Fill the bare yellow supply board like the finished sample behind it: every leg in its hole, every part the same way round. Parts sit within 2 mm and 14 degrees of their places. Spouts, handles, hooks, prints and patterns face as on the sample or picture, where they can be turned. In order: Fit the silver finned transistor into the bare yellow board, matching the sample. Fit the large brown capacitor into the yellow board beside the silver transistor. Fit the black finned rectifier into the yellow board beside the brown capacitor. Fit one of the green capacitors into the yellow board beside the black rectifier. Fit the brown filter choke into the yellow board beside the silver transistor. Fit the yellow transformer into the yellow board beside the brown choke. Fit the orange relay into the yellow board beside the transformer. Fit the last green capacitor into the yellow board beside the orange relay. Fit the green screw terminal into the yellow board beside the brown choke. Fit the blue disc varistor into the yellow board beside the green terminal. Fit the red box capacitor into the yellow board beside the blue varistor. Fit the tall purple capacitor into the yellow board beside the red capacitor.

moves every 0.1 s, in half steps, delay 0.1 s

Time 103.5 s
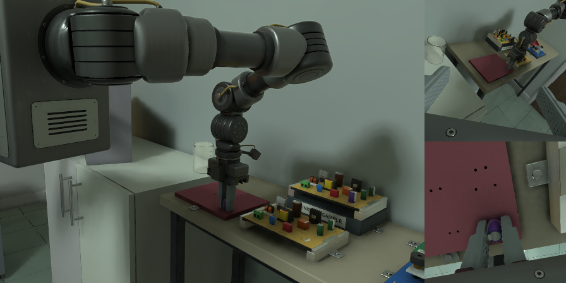C512 R508597474500600500564500424016e540496433 L393519537594528482486483402110e283534520

R500434500500502500500
R504422496500510500500
R520430477500540500500e511450463
R537450456499572502500e524468438
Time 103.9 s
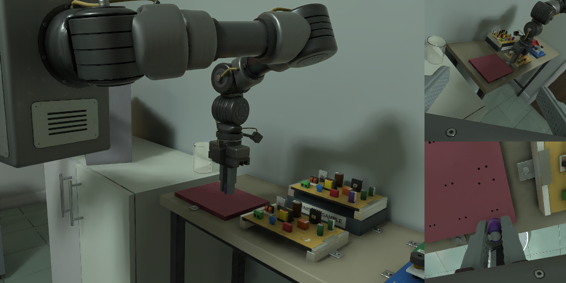C512 R508583473500600501560500420016e541488431 L392519537594528482486483403110e283534520

R547470445499590502500e526484428
R547484445499594502500e523492431
R544492451500592500500e518500437
R541494453498594499500
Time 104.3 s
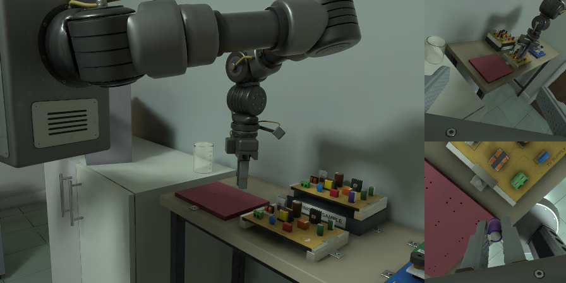C512 R518577463499600500501500400016e546483417 L393518537594528482486483402110e283534520

R538496454498594499500
R539496457500592500500
R539498457500594500500
R539500457500594500500e507502445
